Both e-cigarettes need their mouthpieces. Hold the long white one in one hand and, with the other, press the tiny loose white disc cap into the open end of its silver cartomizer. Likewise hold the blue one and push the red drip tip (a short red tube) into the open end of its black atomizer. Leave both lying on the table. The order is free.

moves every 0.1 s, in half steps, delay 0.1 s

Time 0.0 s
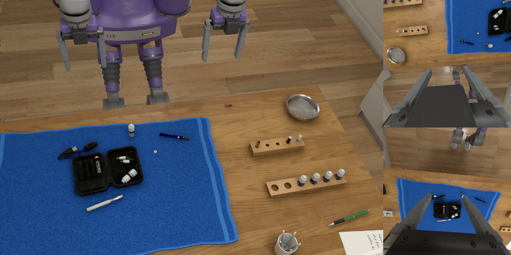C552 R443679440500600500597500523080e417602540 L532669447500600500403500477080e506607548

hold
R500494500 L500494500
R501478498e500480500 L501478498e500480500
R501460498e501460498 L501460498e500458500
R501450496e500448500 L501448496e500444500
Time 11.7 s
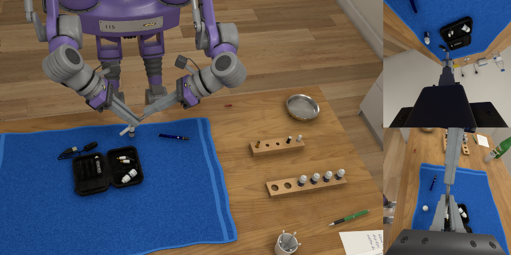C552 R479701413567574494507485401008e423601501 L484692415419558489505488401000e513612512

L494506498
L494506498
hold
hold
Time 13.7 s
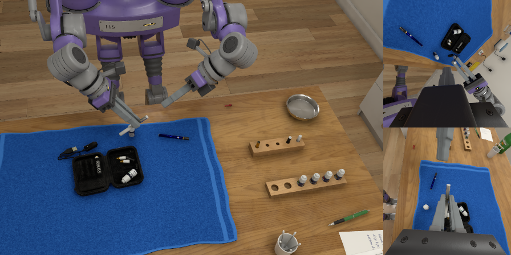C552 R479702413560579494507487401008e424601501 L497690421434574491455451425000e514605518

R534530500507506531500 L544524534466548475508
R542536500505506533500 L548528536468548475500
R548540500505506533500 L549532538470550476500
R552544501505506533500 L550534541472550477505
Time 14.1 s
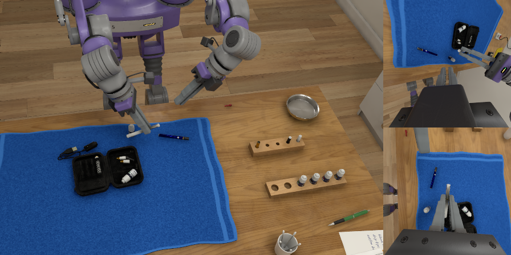C552 R487709413540592496505493400008e431603500 L507696429445583492425447461006e514601522

R556548502505506533500 L552534541474552477500
R556550501505508533500 L552536541475552478500
R554550502505508533500 L552538543478554476500
R550550501505506533500 L552540543480556477505
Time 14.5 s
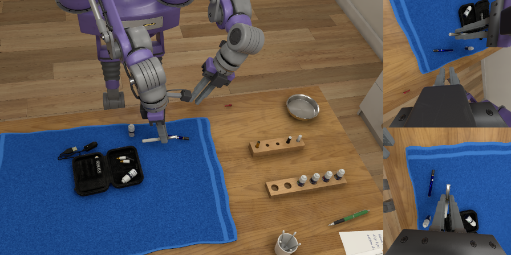C552 R499720413516599498501498400008e442613496 L518704438458590494409458503011e515599526

R544552501503506530500 L552540543482556478500
R537552501503506526500 L552540543482556478500
R523542501501504517500 L550540542484556478500
R510530501 L546540539488558478508
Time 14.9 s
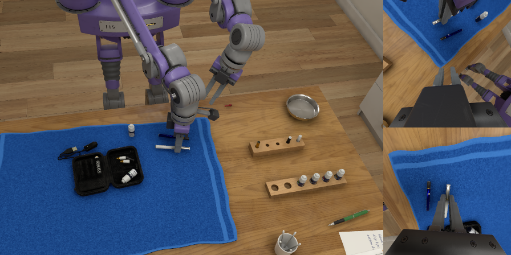C552 R508731414494600500497500400008e455629492 L529712448471596496415476546016e516597528

R504520501 L545538539490558478500
R500512500 L543536536492558479500
L540534533494558479500
R500500500500500500512 L535534530496560480500
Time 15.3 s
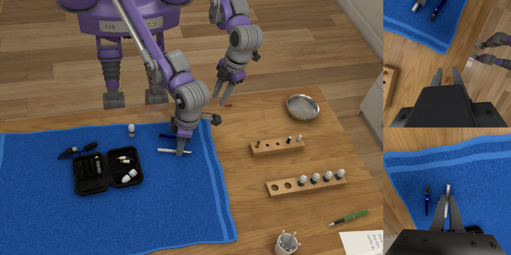C552 R509735414493600500496500400008e457633491 L538720456484599498436491577024e517597529

L532532526498560480500
L528530523500554481500
L525530520500536487500
L519528519
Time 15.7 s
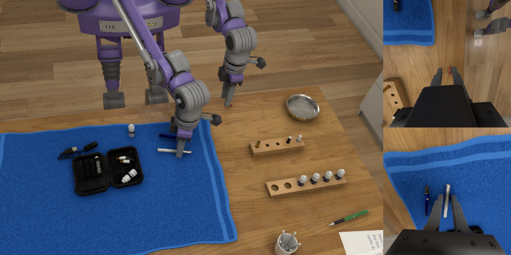C552 R509735414493600500496500400020e457633491 L545728462499600500478500597024e518598528

L511518512501504498500
hold
hold
hold
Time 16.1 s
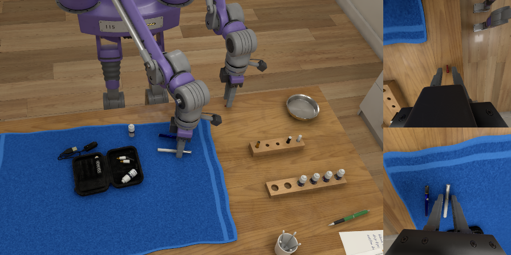C552 R509735414493600500496500400020e457633491 L547731464500600500481500598024e519600526

R500488500
R501474502
R505470516499504496500
R509472532500508494500
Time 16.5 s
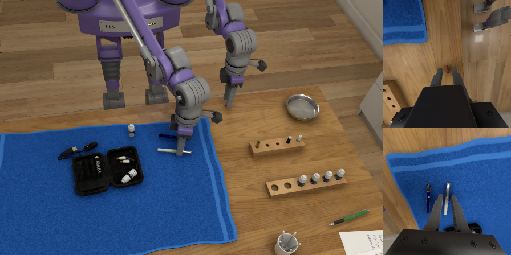C552 R509731415493600500496500400020e457631491 L547731464500600500481500598024e519600526

R513482548500508494500
R515492555500510492504
R512504543500508494500
R505510525499504496500
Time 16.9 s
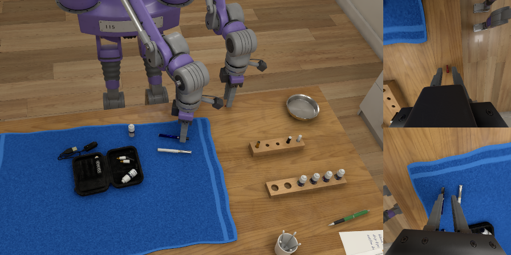C552 R512728425499600500489500401023e455622496 L547731464500600500481500598024e519600526

R501508509501502498500
R501502502
hold
hold
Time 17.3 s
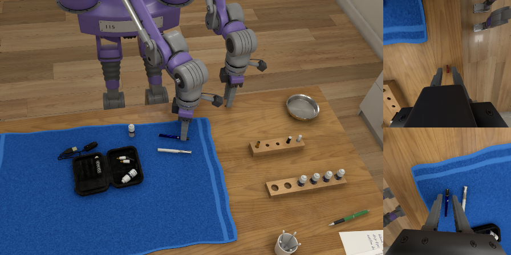C552 R512729427500600500488500401024e455620497 L547731464500600500481500598024e519600526

hold
hold
R496514499500496500494 L500512500500500500494
R494528498500494500500 L498524499
R496526499500496500500 L498524499
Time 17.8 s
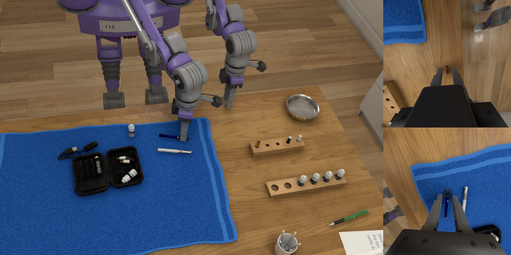C552 R512731427500600500490500401021e455621497 L547733464500600500481500598020e519600526

R500518500500498500500 L500518500
R500512500 L500512500
R500508500 L500508500
R500504500
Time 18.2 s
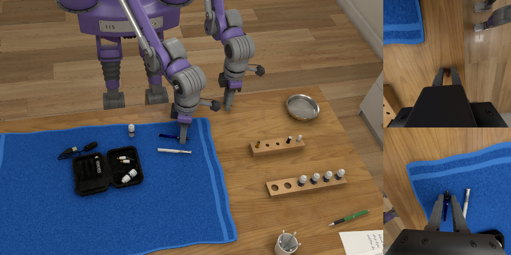C552 R511735427500600500491500400018e456623496 L547736464500600500481500598018e520603523

hold
R500502500500500500491 L500502500500498500482
R500502500500500500491
R500502500500500500491 L500502500500500500500
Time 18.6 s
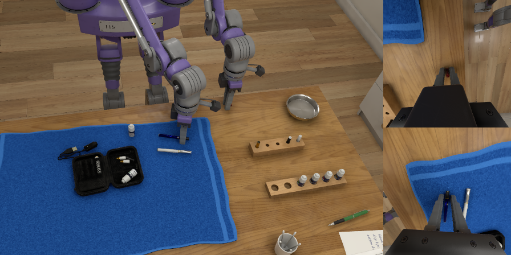C552 R511735427500600500491500400018e456623496 L547736464500600500481500598012e520603523

R500500500500500500495
R500502500500500500495
hold
hold
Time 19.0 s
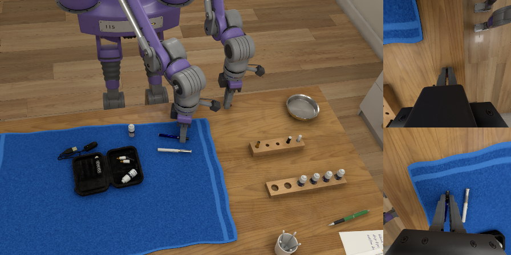C552 R511735427501600500491500400008e456623496 L547736464500600500480500598004e520603523

hold
R501490498 L500490500
R499478498 L499478498
R494472494499506496500 L488472484498494501500
R486474490499512491500 L475470467494486505500
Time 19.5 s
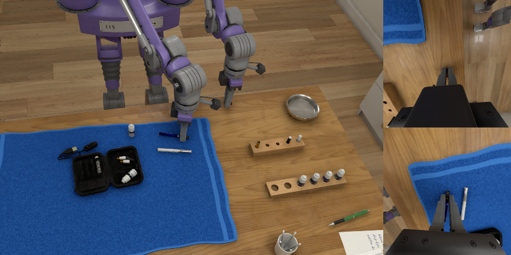C552 R511732426501600500491500400008e456622496 L547733464500600500480500598004e520601524

R482478484498518487500 L462470453491476508500
R479478479496522484500 L454470440491470510500
R474478475497526482500 L448468432491470510500
R472478475498526480500 L442468424490470512500
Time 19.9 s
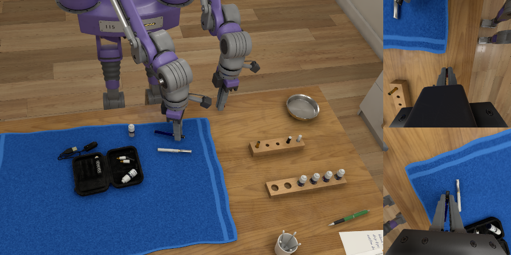C552 R508728423509600498478500402008e450617497 L540727454496600495465504593004e516599525

R469478472498524480500 L439468421490470512500
R466476467500524481500 L439468421490474512500
R465474464501524482500 L439468421493476510500
R463474464502524480500 L437468420493476510500
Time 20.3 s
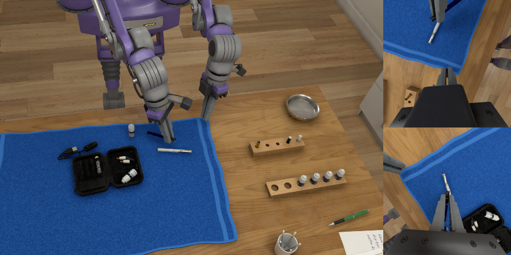C552 R500722416524597493458504409008e443612497 L525719435489598486443506582004e512600524

R461474463502524480500 L436470422493476510500
R459474462502522480500 L438470422493476510500
R458474460502522480500 L438470422494478513500
R458474458504524480500 L439470421494478513500
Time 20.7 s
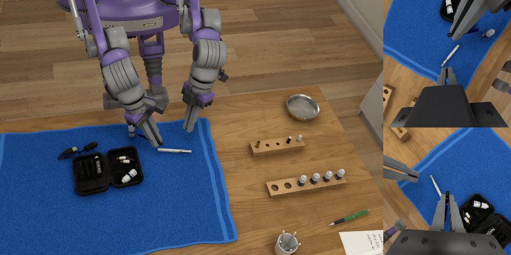C552 R492716407537592490444513418008e436609496 L512712417485597479429504570004e508603519

R460474459506522481500 L437472420494478513500
R460474459506522479500 L436472422494478513500
R462476461506522479500 L436472422496478513500
R464476462506522479500 L436472422496476513500
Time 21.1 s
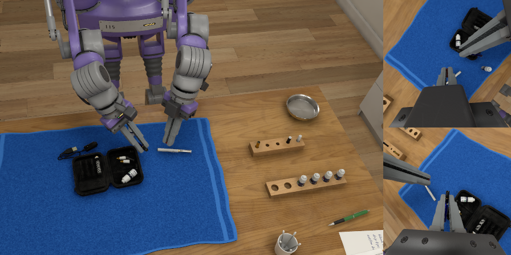C552 R483710398549586486434526429008e430609494 L498706400480594473418499557004e505608513

R466476462507520477500 L434472423495474515500
R467478465509520478500 L433472425495474517500
R468480467509520478500 L435474426494474519500
R474482469509518478500 L438476431494472519500
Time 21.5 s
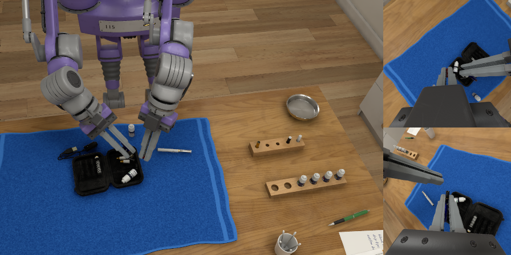C552 R476705390560578483430542443008e424611491 L484700383475591466409490540004e500617506

R477484472511518478500 L445480441495472522500
R480486475513518479500 L451484454497472522500
R486488477511518476500 L463490470497472522500
R491490481511516478500 L474496484497474522500
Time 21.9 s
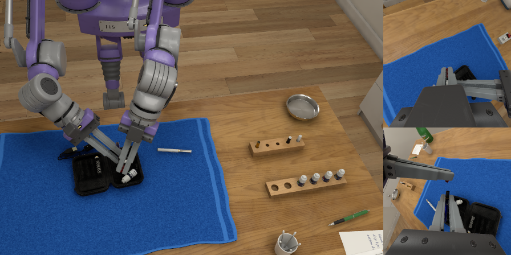C552 R471702385569570481430556455008e420614488 L473696372470586459405478523004e497627500

R493494488509512484500 L485500495499480518500
R497496495505508489500 L493502502498488512500
R501498498504504495500 L497502503498494506500
L501500502
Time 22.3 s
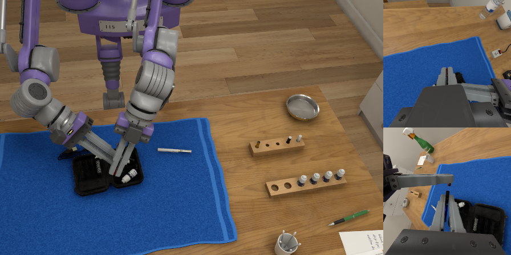C552 R470701382575562479435567465008e418616486 L469696370466581453406466509004e496625501

hold
hold
L500502508504500499500
L500504515506502500500
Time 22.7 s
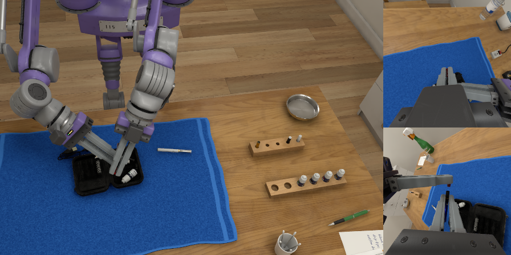C552 R470701382575562479435568466008e418617486 L469696370466581453407465508004e496624502

L500504513504502499500
L500504508
L500504508
L500504508
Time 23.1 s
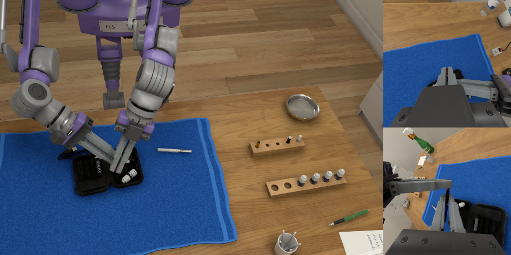C552 R470701382575562479435568466008e418617486 L469697373466583455407465508004e496623502

L499504510
L499504510
L499504510
L498504512
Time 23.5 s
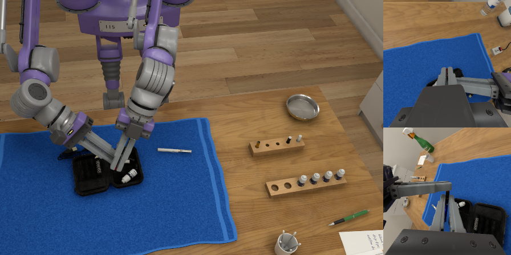C552 R470701382575562479435568466008e418616486 L469698374466582454406465508004e496621503

hold
L498504508
hold
hold
L499502504504502499516
